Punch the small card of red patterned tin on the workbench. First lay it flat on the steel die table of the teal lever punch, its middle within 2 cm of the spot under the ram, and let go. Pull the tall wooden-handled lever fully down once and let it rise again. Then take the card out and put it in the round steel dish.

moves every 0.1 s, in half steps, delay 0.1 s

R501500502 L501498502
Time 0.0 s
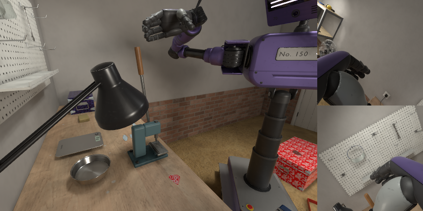C519 R512468427484542411401493514168t526482716i537682718m507683719r478684713l451681680e543487602 L664451322407535505508508599168t526518716i537318718m507317719r478316713l451319680e818515338

Ri499500500m500497500 L501498502
Ri496500500m500466497r500482502l500496502
Ri493500499m501423474r501428488l503461511
Ri492500499m503408433r503398448l510407492
Ri494501499m503436427r504417408l513396443
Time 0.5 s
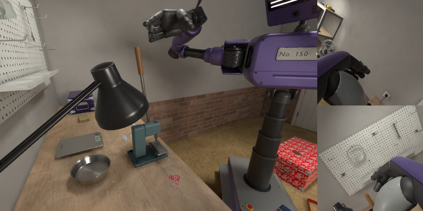C519 R512468427484542411401494514143t526481716i531682718m507619702r478629708l453652690e543487602 L665452322407535505508508599168t526518716i537318718m507317719r478316713l451319680e819516338

Rm503475450r503465422l508437421
Ri499500500r501495461l502485441
R501498504m501499490l500502479
Rm500500492r501500497
Rl501500497
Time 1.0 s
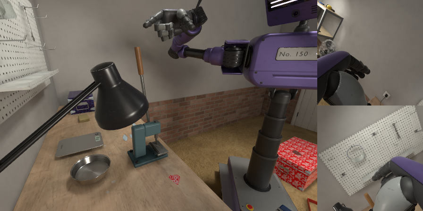C519 R512468427484542411401494514122t526481716i527683717m511576634r482570617l462567610e543487601 L665452322407535505508508599168t526518716i537318718m507317719r478316713l451319680e819516338

hold
Rl501500497
Rt500502501i500491502l501502497
R498498499501496504500t500510501i500482502
R495500490503490509500t500513501i500483501l500501499
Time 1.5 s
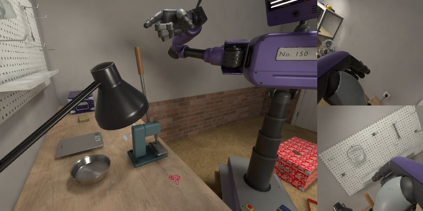C519 R512468427484542411401493514118t526482716i527676719m511576630r483570616l463568605e543487602 L665452322407535505508508599168t526518716i537318718m507317719r478316713l451319680e819516338

R493504481505484518500t500513501i500488500
R489508474505480525500i500488500
R488508465506474535500i500487500
R485512460507472544500t500504498i500487500
R485518462508472550500t500510500i500487500
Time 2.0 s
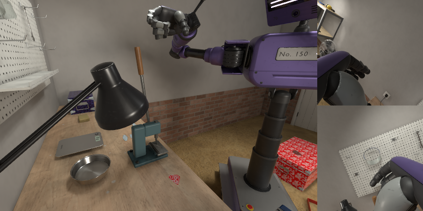C519 R510470418492546411405468493090t527497718i527651719m511576630r483570616l463568605e546487604 L665452322407535505508508599168t526518716i537318718m507317719r478316713l451319680e819515338

R490522464504474554500t500512500i500487500
R498526466504478556500t499512500i499488500
R506532466504480556500t500511500i500488496
R512536466506482556500t500511500i500488489
R517540464506484556500t500511500i502488481
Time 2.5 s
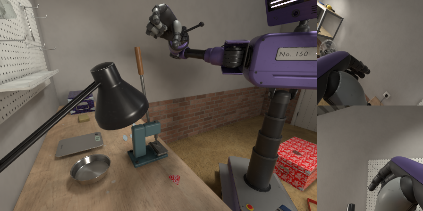C519 R508478407488548413440427467061t526516718i527630717m511576630r483570616l463568605e546489605 L665452322407535504508508599168t526518716i537318718m507317719r478316713l451319680e819515338

R524540463506484556500t500511500i500496491
R530540463508484555500t500511500i501497491
R534540464508486555500t500511494i501498495
R537540467510486557500t501512489
R537540469510488557500t501512485
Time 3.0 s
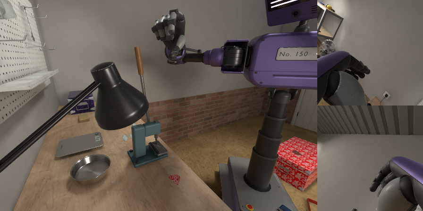C519 R514489396474545414493411455037t527534714i529619698m511576630r483570616l463568605e538502598 L665452322407535505508508599168t526518716i537318718m507317719r478316713l451319680e818515338

R536540471508488557500t501506488
R537538474508488557500t501502492
R537536476510488557500t501501493
R536534480510488557500t500502501i500497500r500500499l500500499
R535532481508488557500t499499504i499500500r499500500
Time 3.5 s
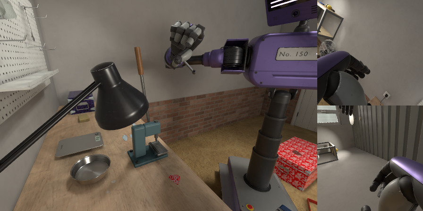C519 R523499387460532414548427451028t529544697i529619698m511576630r483570616l463568605e533511590 L664452322407535505508508599168t526518716i537318718m507317719r478316713l451319680e818515338

R532532483508490557500t500501498l501500500
R530532484508490557500i500501500r500500501
R529530486508488557500
R526526489506488556500
R524528491506488556500
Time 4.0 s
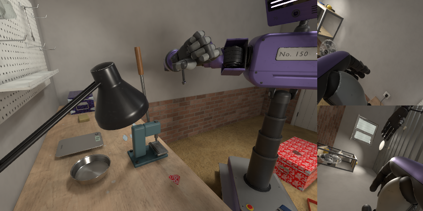C519 R532506382454510412583470453026t529545696i529619698m511576630r483570616l463568604e530517585 L665452322407535504508508599168t526518716i537318718m507317719r478316713l451319680e818515338

R522528490506488556500
R522526488506488556500e469500451
R520526489508488557500e468492453
R517526493508486557500e469482451
R515528492506484554500e468476453
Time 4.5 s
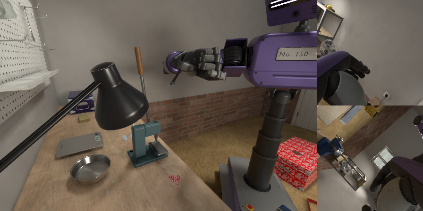C519 R538513377464490407589524463026t528545696i529619698m511576630r483570616l463568604e527523580 L665452322407535504508508599168t526518716i537318718m507317719r478316713l451319680e818515338

R516528490506484554500e467472452
R516530490508484555500e466470448
R513530491508482555500
R511530491508480555500
R509532490509480553500
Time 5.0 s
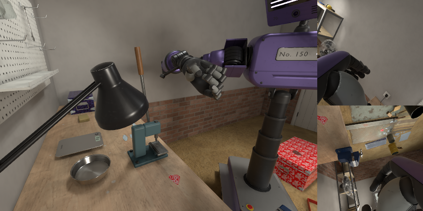C519 R544522374490480402567572479026t528545696i529619698m511576630r483570616l463568604e524521574 L665452322407535505508508599168t526518716i537318718m507317719r478316713l451319680e818516338

R509532490509480553500
R509532490509478553500
R507534492509476551500e467458431
R505536491509474551500e467460429
R503536490511472552500e466454427
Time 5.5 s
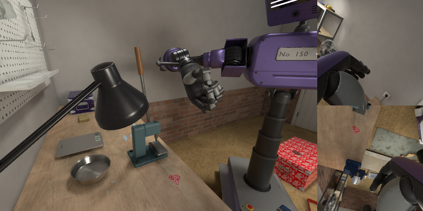C519 R549532371523490403523597495026t528545696i529619698m511576630r483570616l463568604e519515566 L665452322407535504508508599168t526518716i537318718m507317719r478316713l451319680e818516338

R501534490512472550500
R501536490513472548500
R499534489513470548500
R497536489513470548500
R495536488514468548500
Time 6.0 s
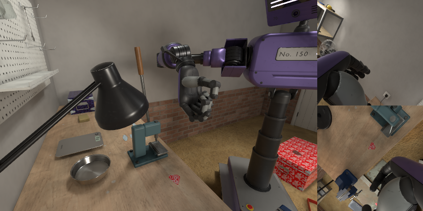C519 R550545369551517415474596504026t528545696i529619698m511576630r483570616l463568604e514506554 L665452322407535504508508599168t526518716i537318718m507317719r478316713l451319680e818515338

R493536488514468548500
R490534486515468546500
R486534485515468546500e485442399
R484534483515466546500
R481534481515466546500
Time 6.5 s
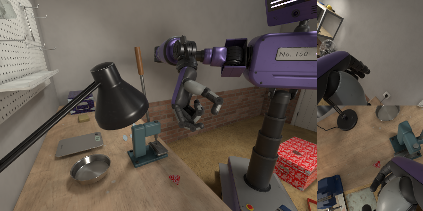C519 R547558366560553440433574498026t528545696i529619698m511576630r483570616l463568605e509496536 L665452322407535504508508599168t526518716i537318718m507317719r478316713l451319680e818515338

R476536482514466548500
R472538481514468548500
R470540482513468548500e504454399
R468540482513468548500
R467536486509470545500
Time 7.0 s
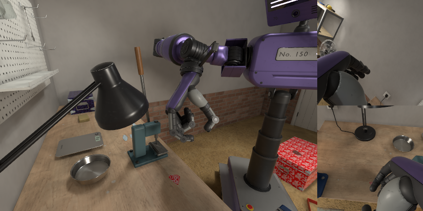C519 R538572363545584471411540477026t528545696i529619698m511576630r483570616l463568605e509486517 L665452322407535504508508599168t526518716i537318718m507317719r478316713l451319680e818515338

R469536491507474540500
R471538498504478535500e502508444
R474536503503480530500e500514458
R475544505502480528500
R472550504502478528500
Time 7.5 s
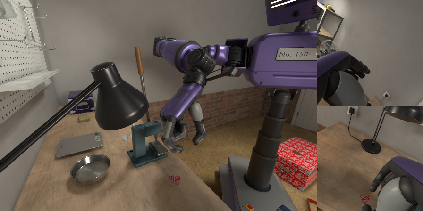C519 R528583362519597487411512455026t528545696i529619698m511576630r483570616l463568604e509485507 L665452322407535504508508599168t526518716i537318718m507317719r478316713l451319680e818515338

R470562501502482521500
R470570495500488515500
R476564495498494508500
R487546496e502530461
R494522498496502501500e502526467
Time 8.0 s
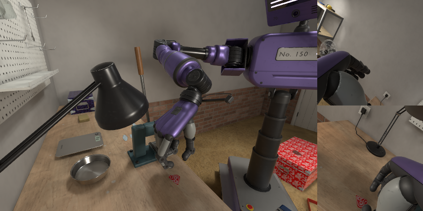C519 R519601361506600492418500443026t528545696i529619698m511576630r483570616l463568605e509489502 L664452322407535504508508599168t526518716i537318718m507317719r478316713l451319680e818515338

hold
hold
hold
hold
hold
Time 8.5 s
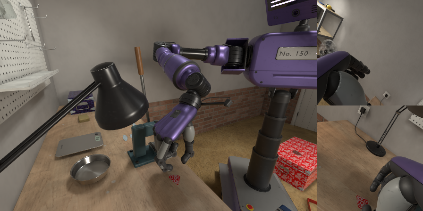C519 R518603360505599491417499444026t528545696i529619698m511576630r483570616l463568605e509492502 L664452322407535505508508599168t526518716i537318718m507317719r478316713l451319680e819515338

hold
R503496505
hold
hold
hold
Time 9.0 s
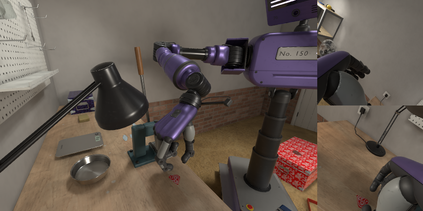C519 R519602361505599491417499444026t528545696i529619698m511576630r483570616l463568605e509492503 L665452322407535505508508599168t526518716i537318718m507317719r478316713l451319680e819515338

hold
R498512499500498500500
R494524498
R489542495500496500500
R486550491499496502500
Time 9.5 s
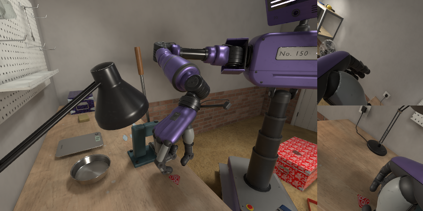C519 R518606360506599491418500443026t528545696i529619698m511576630r483570616l463568604e509493502 L665452322407535504508508599168t526518716i537318718m507317719r478316713l451319680e819515338

R489546496
R496536501498498501500
R501526502
R501522502e506504460 Le496514501
R501522502
